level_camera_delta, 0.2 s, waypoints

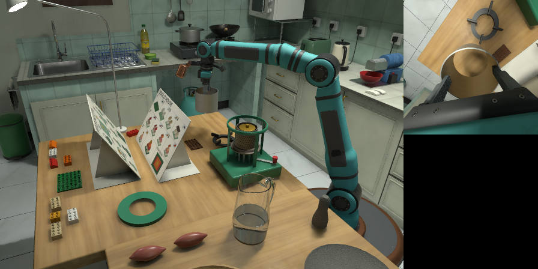R 29 575 1558, 0 100 0, -15 0 -99, 95. Base. Camera 811, 0 47 88, 100 -1 0

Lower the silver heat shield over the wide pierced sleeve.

R530460436500500500503
